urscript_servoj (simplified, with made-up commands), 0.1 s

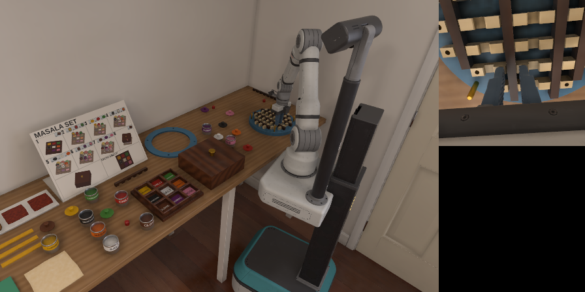R joints 53 22 128 0 30 -38, 306 -322 910, 0 0 -100, -26 -97 0, 19. Torso joints 509. Base. Camera -233 1211 1859, 42 -70 -58, -84 -54 5
servoj([0.9213, 0.3899, 2.2293, 0.0058, 0.5184, -0.6630])
rq_move(211)
set_torso([0.509])
set_base([0.000, 0.000, 0.0000])

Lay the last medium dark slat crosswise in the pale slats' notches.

servoj([0.9166, 0.3497, 2.2262, 0.0050, 0.5614, -0.6575])
set_base([0.000, 0.000, 0.0002])
